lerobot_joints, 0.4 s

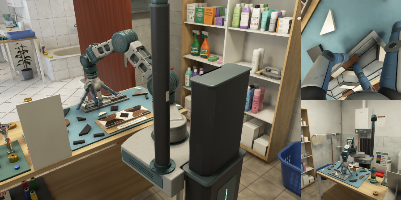R joints 36 -52 40 82 8 59 16, 636 -1 893, -1 -8 -100, 99 -12 0, 22, tips 0 -20 158, 121 0 141, 0 20 158, -120 0 142. Torso joints 586. Base. Camera -563 653 1510, 68 -60 -42, -67 -74 -3
{"j1.pos": 36.2, "j2.pos": -52.4, "j3.pos": 40.3, "j4.pos": 81.6, "j5.pos": 8.3, "j6.pos": 59.4, "j7.pos": 16.1, "grip.pos": 14, "thumb_x.pos": 0.0, "thumb_y.pos": -20.3, "thumb_z.pos": 157.6, "index_x.pos": 121.2, "index_y.pos": 0.0, "index_z.pos": 140.7, "middle_x.pos": 0.0, "middle_y.pos": 20.4, "middle_z.pos": 158.1, "ring_x.pos": -120.1, "ring_y.pos": 0.0, "ring_z.pos": 141.7, "t1.pos": 586.4, "forward.pos": 0.0, "left.pos": 0.0, "turn_left.pos": 0.0}

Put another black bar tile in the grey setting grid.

{"j1.pos": 35.9, "j2.pos": -52.8, "j3.pos": 37.3, "j4.pos": 82.3, "j5.pos": 8.9, "j6.pos": 61.8, "j7.pos": 16.6, "grip.pos": 15, "thumb_x.pos": 0.0, "thumb_y.pos": -20.5, "thumb_z.pos": 157.6, "index_x.pos": 124.2, "index_y.pos": 0.0, "index_z.pos": 137.9, "middle_x.pos": 0.0, "middle_y.pos": 21.4, "middle_z.pos": 157.1, "ring_x.pos": -123.6, "ring_y.pos": 0.0, "ring_z.pos": 138.4, "t1.pos": 586.5, "forward.pos": 0.0, "left.pos": 0.0, "turn_left.pos": 0.0}
